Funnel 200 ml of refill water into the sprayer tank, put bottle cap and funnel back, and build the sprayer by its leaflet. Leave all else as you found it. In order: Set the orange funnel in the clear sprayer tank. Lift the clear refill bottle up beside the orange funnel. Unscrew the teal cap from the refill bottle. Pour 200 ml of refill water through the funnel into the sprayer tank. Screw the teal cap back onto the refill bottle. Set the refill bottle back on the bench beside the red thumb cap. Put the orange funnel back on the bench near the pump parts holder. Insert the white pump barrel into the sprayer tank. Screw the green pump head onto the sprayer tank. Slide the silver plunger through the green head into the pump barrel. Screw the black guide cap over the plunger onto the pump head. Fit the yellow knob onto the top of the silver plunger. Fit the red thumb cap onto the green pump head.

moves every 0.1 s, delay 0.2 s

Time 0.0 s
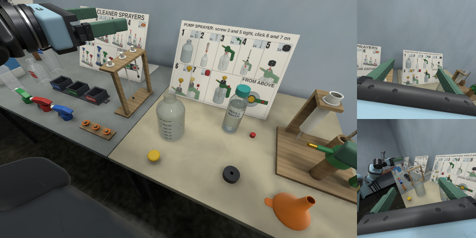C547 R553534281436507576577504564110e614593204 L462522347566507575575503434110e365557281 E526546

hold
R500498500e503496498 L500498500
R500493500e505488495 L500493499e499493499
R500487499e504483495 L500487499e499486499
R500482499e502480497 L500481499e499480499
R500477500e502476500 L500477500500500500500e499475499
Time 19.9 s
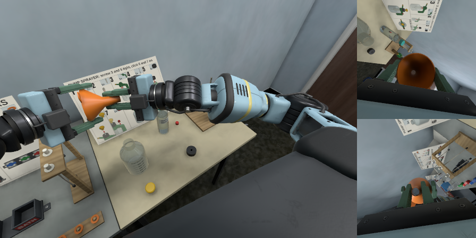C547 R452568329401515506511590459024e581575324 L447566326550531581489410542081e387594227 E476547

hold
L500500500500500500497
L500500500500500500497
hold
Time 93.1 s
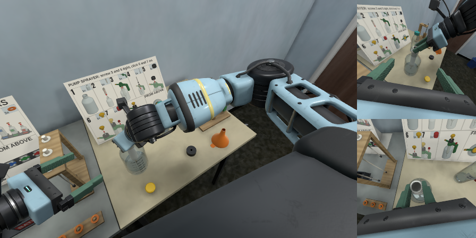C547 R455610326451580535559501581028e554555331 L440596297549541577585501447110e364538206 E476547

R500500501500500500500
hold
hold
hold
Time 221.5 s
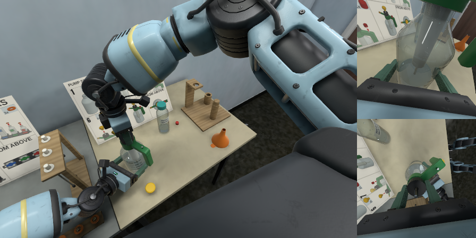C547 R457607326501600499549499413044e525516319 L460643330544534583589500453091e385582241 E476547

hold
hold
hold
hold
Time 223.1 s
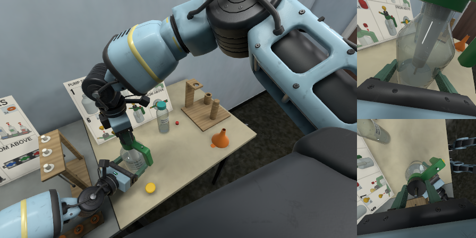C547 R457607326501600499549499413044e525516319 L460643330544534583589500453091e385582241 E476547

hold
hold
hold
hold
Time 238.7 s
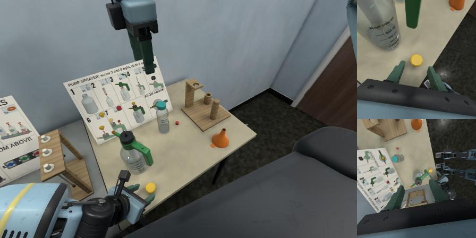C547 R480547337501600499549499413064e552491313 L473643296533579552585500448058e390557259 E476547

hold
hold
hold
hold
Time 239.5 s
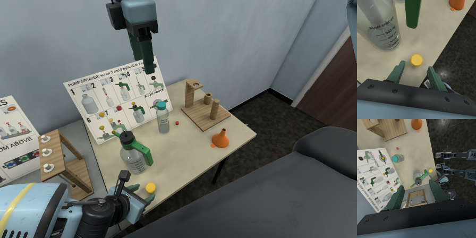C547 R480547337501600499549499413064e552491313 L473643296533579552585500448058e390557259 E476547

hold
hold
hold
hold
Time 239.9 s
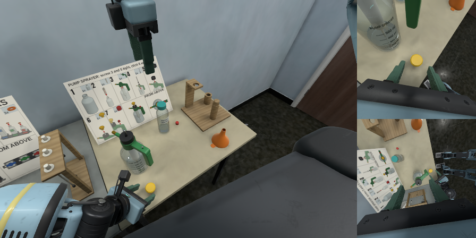C547 R480547337501600499549499413064e552491313 L473643296533579552585500448058e390557259 E476547

hold
hold
hold
hold
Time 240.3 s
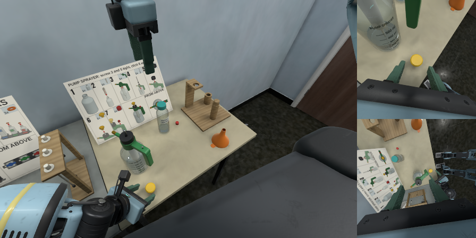C547 R480547337501600499549499413064e552491313 L473643296533579552585500448058e390557259 E476547

hold
hold
hold
hold
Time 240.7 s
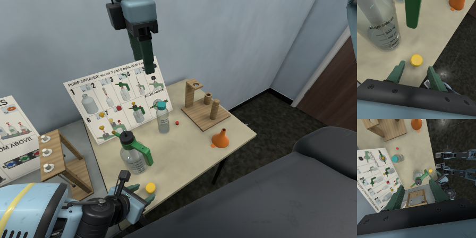C547 R480547337501600499549499413064e552491313 L473643296533579552585500448058e390557259 E476547

hold
hold
hold
hold
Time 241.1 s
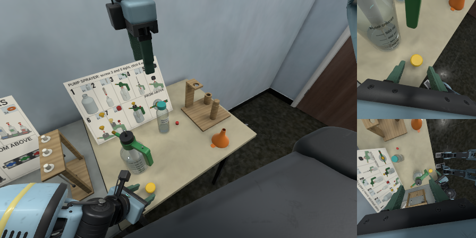C547 R480547337501600499549499413064e552491313 L473643296533579552585500448058e390557259 E476547

hold
hold
hold
hold
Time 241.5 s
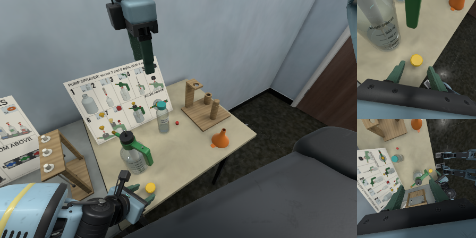C547 R480547337501600499549499413064e552491313 L473643296533579552585500448058e390557259 E476547

hold
hold
hold
hold
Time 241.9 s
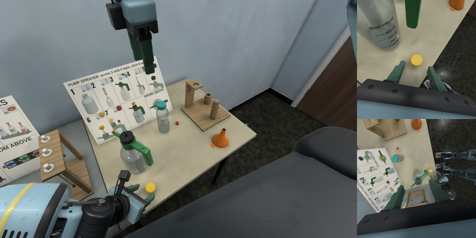C547 R480547337501600499549499413064e552491313 L473643296533579552585500448058e390557259 E476547

hold
hold
hold
hold
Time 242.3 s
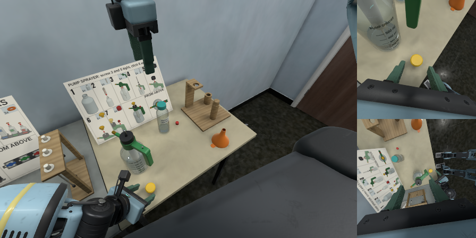C547 R480547337501600499549499413064e552491313 L473643296533579552585500448058e390557259 E476547

hold
hold
hold
hold
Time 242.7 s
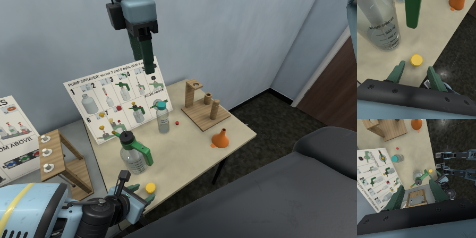C547 R480547337501600499549499413064e552491313 L473643296533579552585500448058e390557259 E476547

hold
hold
hold
hold
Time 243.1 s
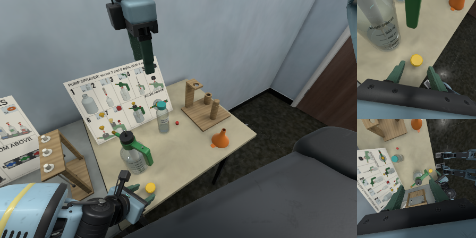C547 R480547337501600499549499413064e552491313 L473643296533579552585500448058e390557259 E476547

hold
L500502501
L504509507
L507516514
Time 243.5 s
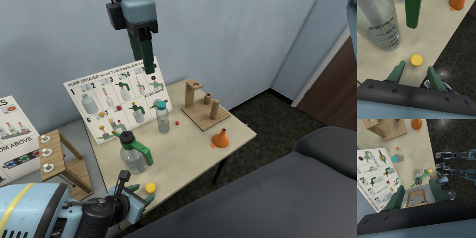C547 R480547337501600499549499413064e552490313 L473643296532579552585500448058e390557259 E476547

L508519515
L507518512
L504511507
hold
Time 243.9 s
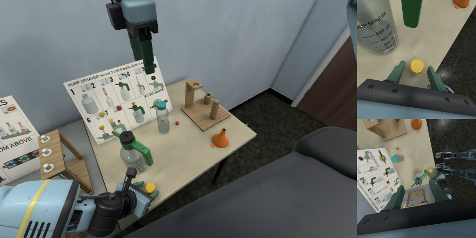C547 R480547337501600499549499413064e552491313 L476651302533579552585499448058e395563262 E476547

hold
L500500500500500500460
L500500500500500501460
L500500500500500501460
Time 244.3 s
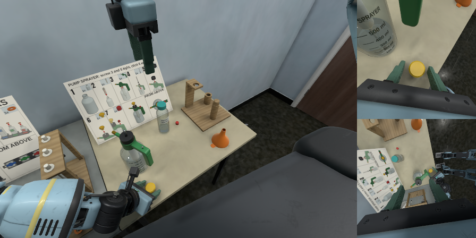C547 R480547337501600499549499413064e552491313 L477651303533579552585499448052e396563262 E476547

L500500500500500500462
hold
hold
hold
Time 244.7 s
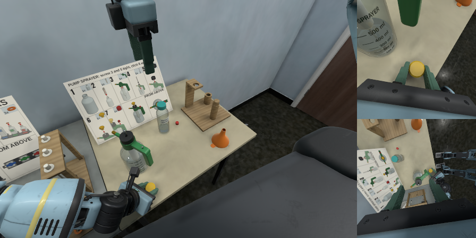C547 R480547337501600499549499413064e552491313 L477652302532579552585500448036e396563262 E476547

hold
hold
hold
hold
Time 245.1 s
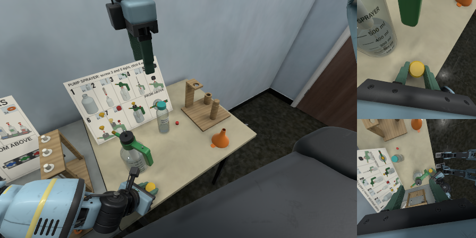C547 R480547337501600499549499413064e552491313 L477652303532579552585500448036e396563262 E476547

hold
hold
hold
hold
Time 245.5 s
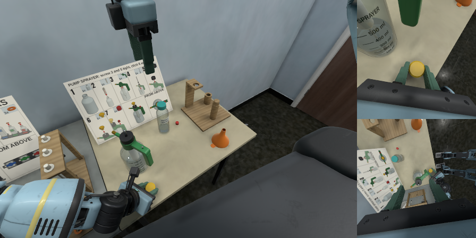C547 R480547337501600499549499413064e552491313 L477652303532579552585500448036e396563262 E476547

hold
hold
hold
L500498500
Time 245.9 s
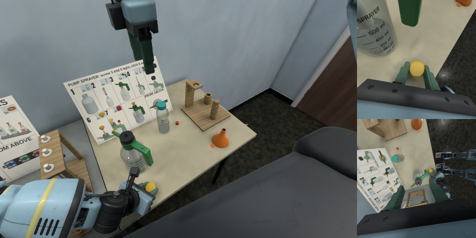C547 R480547337501600499549499413064e552491313 L477652303532579552585500448036e396563262 E476547

L500489501
L499477501
L495465498
L491455496500499499500
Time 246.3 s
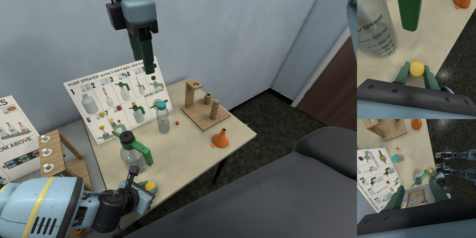C547 R480547337501600499549499413064e552490313 L477646303532579552585500448036e395559263 E476547

L488449494500498499500
L485448493500498500500
L483448495500498500500
L483448498500498500500
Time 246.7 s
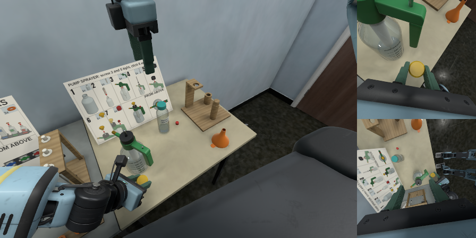C547 R480547337501600499549498413064e552491313 L471625300531579553586500449036e388540259 E476547

L483449506500498500500
L483451516500498499500
L484456528500498499500
L484461536500498500500e512458488
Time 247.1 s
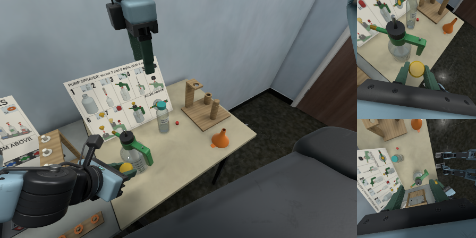C547 R480547337501600499549499413064e552491313 L463603302530579554588500452036e385518249 E476547

L486465539500497500500e509475493
L487471536501497500500e502492496
R500499500 L491487524e499503501
L496502511
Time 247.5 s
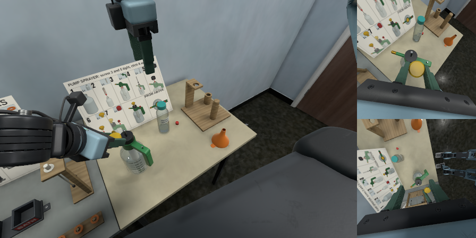C547 R480547337501600499549499413064e552491313 L457588318528579555589500455036e388506246 E476547

L499505503
hold
hold
hold
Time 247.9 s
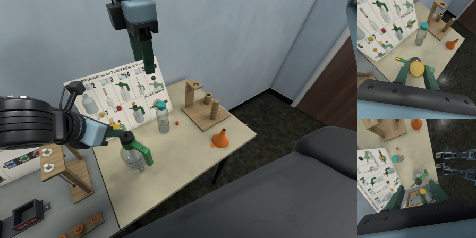C547 R479548336501600499550499413064e552491313 L456589320527578556590500456036e389508245 E476547

hold
hold
hold
hold
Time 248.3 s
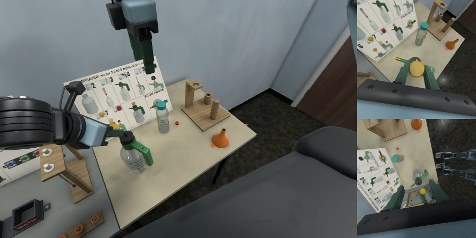C547 R479548336501600499550499413064e552491313 L456589320527578556590500456036e388508245 E476547

hold
hold
hold
hold
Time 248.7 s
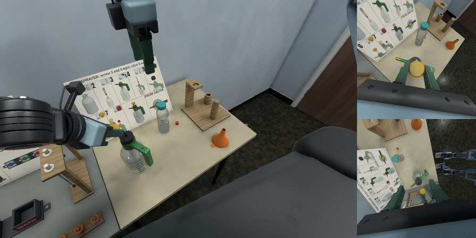C547 R479548336501600499550499413064e552491313 L456589320527578556590500456036e388508245 E476547

hold
hold
hold
hold
